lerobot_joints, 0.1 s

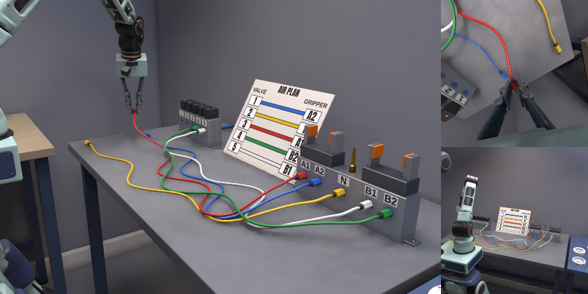R joints -11 39 27 94 -10 38 -34, 511 333 115, 8 25 -96, -95 32 1, 15. Torso joints 393. Base. Camera 19 -992 422, 51 80 -31, 84 -54 0
{"j1.pos": -10.7, "j2.pos": 39.2, "j3.pos": 26.6, "j4.pos": 94.3, "j5.pos": -9.8, "j6.pos": 38.5, "j7.pos": -33.8, "grip.pos": 11, "t1.pos": 393.2, "forward.pos": 0.0, "left.pos": 0.0, "turn_left.pos": 0.0}

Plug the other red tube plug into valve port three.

{"j1.pos": -11.8, "j2.pos": 37.2, "j3.pos": 23.1, "j4.pos": 93.5, "j5.pos": -8.5, "j6.pos": 39.5, "j7.pos": -26.4, "grip.pos": 0, "t1.pos": 393.2, "forward.pos": -0.1, "left.pos": 0.0, "turn_left.pos": 0.0}
